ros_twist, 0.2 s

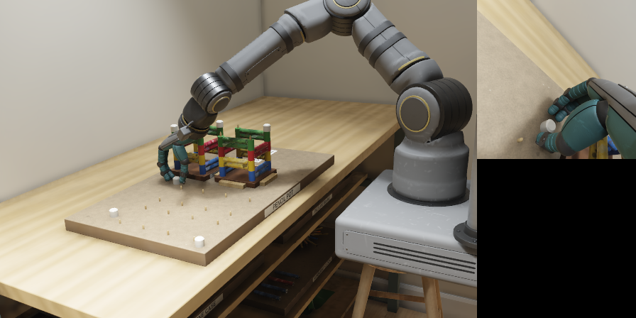R 555 137 840, 0 0 -100, 99 -10 0, 27, tips 13 19 104, 18 59 105, 3 59 105. Base. Camera -145 1000 1230, 50 -81 -31, -86 -52 -5

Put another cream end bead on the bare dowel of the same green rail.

twist: {linear: {x: 0.000, y: 0.000, z: 0.000}, angular: {x: 0.00, y: 0.00, z: 0.00}}
gripper: {position: 0.021}
thumb: {thumb_x: -0.001, thumb_y: 0.020, thumb_z: 0.005}
index: {index_x: 0.001, index_y: -0.009, index_z: 0.000}
middle: {middle_x: 0.000, middle_y: -0.015, middle_z: 0.005}
cmd_vel: {linear: {x: 0.000, y: 0.000}, angular: {z: 0.00}}
